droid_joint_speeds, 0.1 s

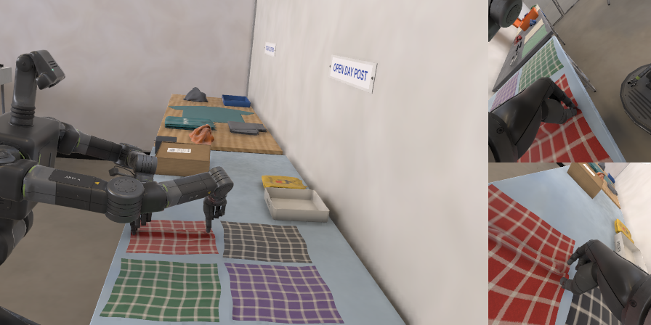R joints 89 7 -75 44 105 -72 -58, 621 18 41, 0 0 -100, 1 100 0, 18, tips 15 24 124, 15 71 125, 6 43 75, -10 40 66, -21 39 60. L joints 72 36 -71 116 83 -66 -16, 381 10 18, 0 0 -100, 1 100 0, 0, tips 15 -39 125, 17 -52 126, 6 -45 63, -10 -43 56, -22 -41 51. Torso joints 199. Base. Camera 522 -1368 674, 14 95 -28, 99 -11 10

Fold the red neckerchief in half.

[0.00, 0.00, 0.00, 0.00, 0.00, 0.00, 0.00, 0.38, 0.000, -0.129, -0.007, 0.020, 0.094, -0.007, -0.010, 0.199, 0.241, -0.020, 0.107, 0.263, 0.000, 0.010, 0.210, 0.00, 0.00, 0.00, 0.00, 0.00, 0.00, 0.00, 1.00, 0.000, 0.000, 0.000, 0.000, 0.000, 0.000, 0.000, 0.000, 0.000, 0.000, 0.000, 0.000, 0.000, 0.000, 0.000, 0.000, 0.000, 0.000, 0.00]
